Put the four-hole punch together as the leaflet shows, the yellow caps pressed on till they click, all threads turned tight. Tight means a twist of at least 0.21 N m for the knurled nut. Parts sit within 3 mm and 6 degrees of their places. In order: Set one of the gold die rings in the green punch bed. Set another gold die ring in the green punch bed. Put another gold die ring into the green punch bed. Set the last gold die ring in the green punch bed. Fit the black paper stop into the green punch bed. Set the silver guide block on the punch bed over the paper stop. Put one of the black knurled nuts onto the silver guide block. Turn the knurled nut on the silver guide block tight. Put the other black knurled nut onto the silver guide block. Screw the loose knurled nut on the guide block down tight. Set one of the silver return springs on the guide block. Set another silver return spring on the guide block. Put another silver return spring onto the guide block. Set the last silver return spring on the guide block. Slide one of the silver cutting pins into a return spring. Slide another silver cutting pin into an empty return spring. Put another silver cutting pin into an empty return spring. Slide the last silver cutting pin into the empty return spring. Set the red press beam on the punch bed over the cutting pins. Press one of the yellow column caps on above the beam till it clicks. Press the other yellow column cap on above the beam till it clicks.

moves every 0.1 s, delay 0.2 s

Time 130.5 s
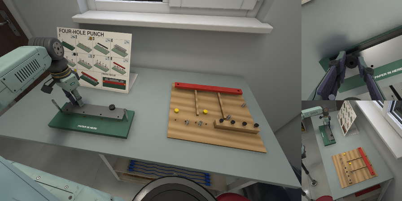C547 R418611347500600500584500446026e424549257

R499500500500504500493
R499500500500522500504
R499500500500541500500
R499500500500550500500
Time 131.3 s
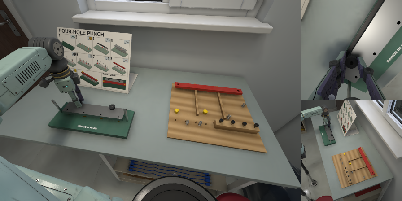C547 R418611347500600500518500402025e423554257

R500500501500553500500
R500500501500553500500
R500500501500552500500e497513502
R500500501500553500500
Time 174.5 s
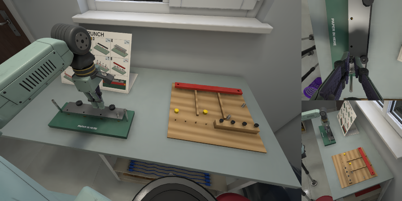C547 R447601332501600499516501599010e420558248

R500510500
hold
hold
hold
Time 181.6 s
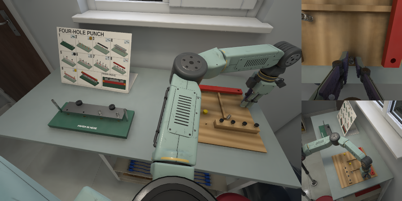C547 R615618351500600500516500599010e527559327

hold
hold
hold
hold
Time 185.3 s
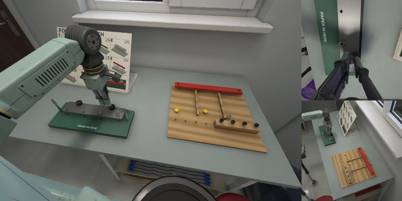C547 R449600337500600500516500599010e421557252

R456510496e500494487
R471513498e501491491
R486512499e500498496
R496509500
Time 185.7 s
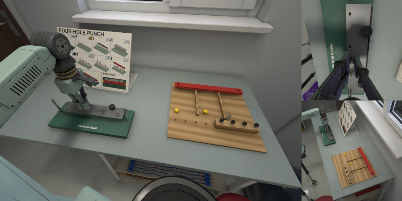C547 R427605336500600500516500599010e420558247

hold
hold
hold
R500501501
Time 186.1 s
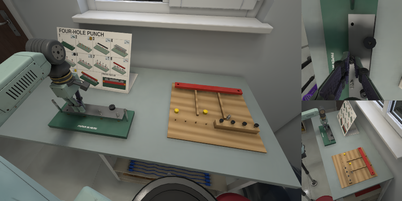C547 R426607335500600500516500599010e420558246

R500502501
R501503501
R501503501
R500503500
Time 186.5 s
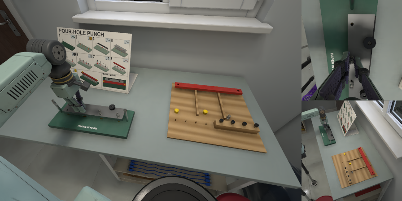C547 R426608336500600500516500599010e420559246

R500502500
hold
hold
R500500500500500500512
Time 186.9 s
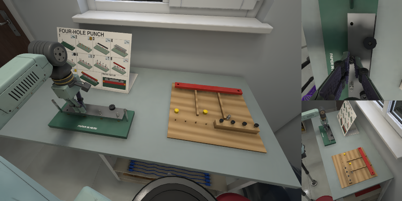C547 R426609336500600500516500599010e420559246

hold
hold
hold
hold
hold
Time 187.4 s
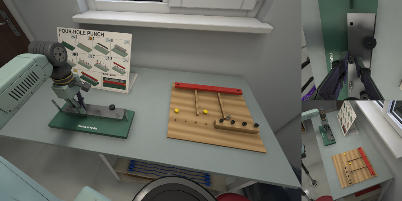C547 R426609336500600500516500599022e420559246

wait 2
R501491500
R504481500500500500503
R516476500
R530476500
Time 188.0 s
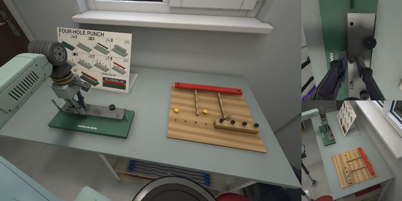C547 R426606336500600500516500599022e420557247

R542480500
R548485499
R551489499
R552492499
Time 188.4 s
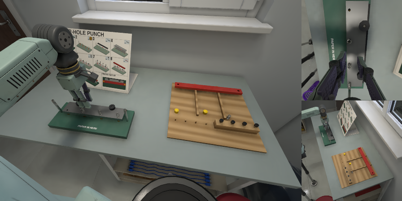C547 R441597336499600500516500599025e422551249

R553494500
R552496500e508487518
R553497500e506496523
R552497499e505505529
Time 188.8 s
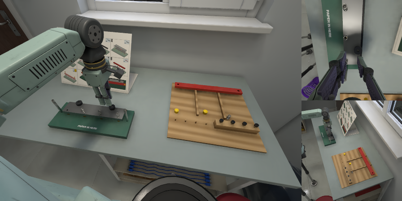C547 R463594335499600500516500599025e425545256

R552498499
R551499499
R552499499
R553499500e515502538
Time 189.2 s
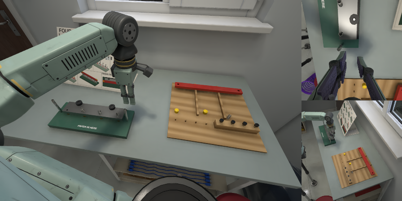C547 R486592335499600500516500599025e429544269

R552500500e517505540
R551501500
R551500499500500499500e524499537
R552500499e526506540
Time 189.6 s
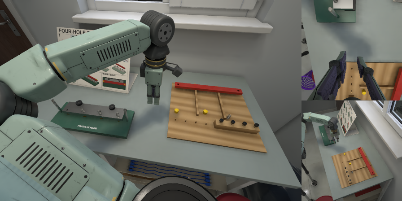C547 R509592335499600500516500599025e438543285

R552502500e531501537
R552502500e534497533
R551502499e536506536
R553503499e539507535
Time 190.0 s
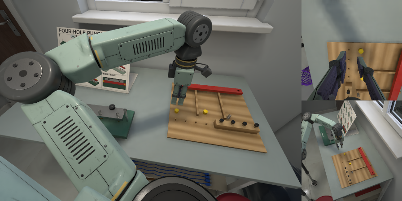C547 R532592334499600500516501599025e452543301

R551505500e541501528
R552506500
R552508499
R550509499e544513524
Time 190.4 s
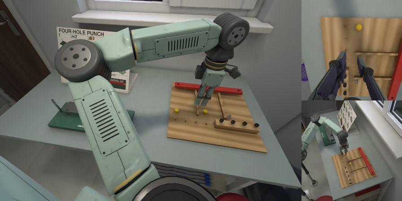C547 R555594334499600499516501599025e471544315

R550512500e545520524
R547517500e543513517
R542524500e537509511
R533529500
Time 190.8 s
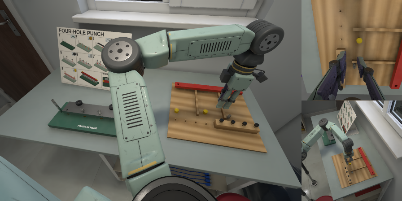C547 R577599334499600499516501599025e491549324

R519527500
R507520500
R500510501
hold
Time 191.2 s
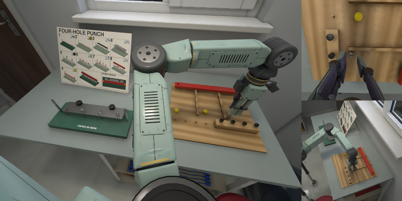C547 R589610333499600499516501599025e500553327

hold
R500500500
hold
hold
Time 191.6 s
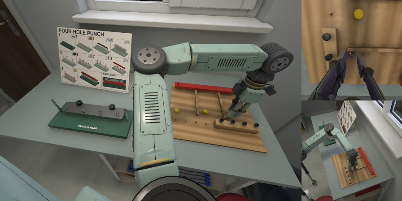C547 R589612333500600500516500599025e499554327

R499505500
R499510499
R499512500
R500510500
R500507500
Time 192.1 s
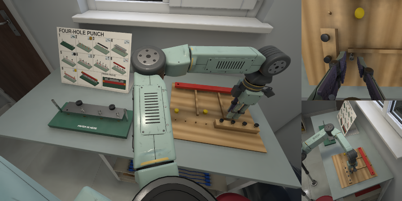C547 R589615333500600500516500599025e499555327

R500504500
hold
hold
R500500500500500500483
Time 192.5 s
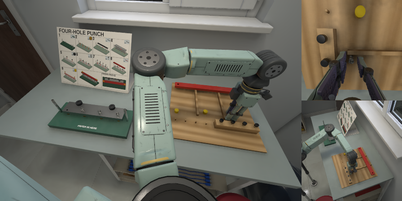C547 R589617333500600500516500599025e499556328

hold
hold
hold
hold
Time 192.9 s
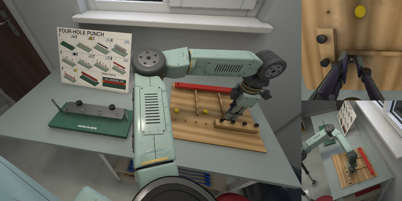C547 R589617333500600500516500599011e499556328

hold
R500500500500500500497
hold
hold
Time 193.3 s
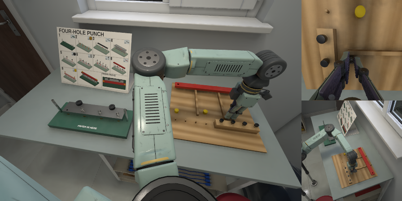C547 R589617333500600500516500599010e499556328

hold
hold
R499490500
R496479500
R485469500
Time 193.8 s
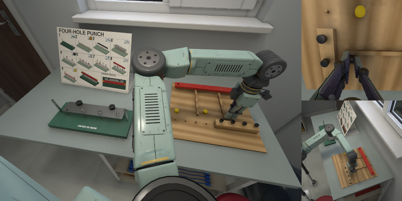C547 R589616333500600500516500599010e499555327

R472465501
R460469501
R453477502
R448484502
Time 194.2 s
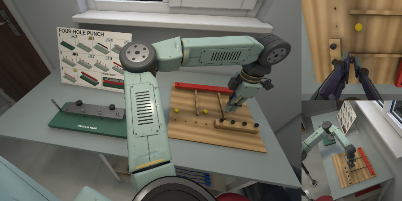C547 R575601334500600500516500599010e488549324

R446489502
R446492502
R445495501
R446497501
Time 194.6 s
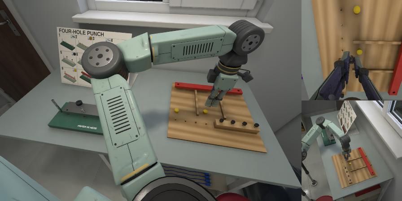C547 R552596335501600500516500599010e467549315

R446498502
R445499502
R444500502
R446500502e466499462
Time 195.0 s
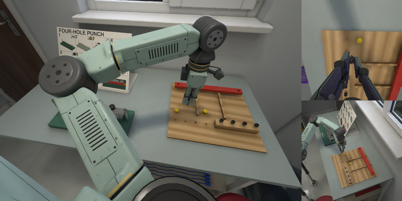C547 R531595335500600500516500599010e448553303

R446501502e469497460
R447500502e473501462
R446500502e476495458
R446500502e479496459
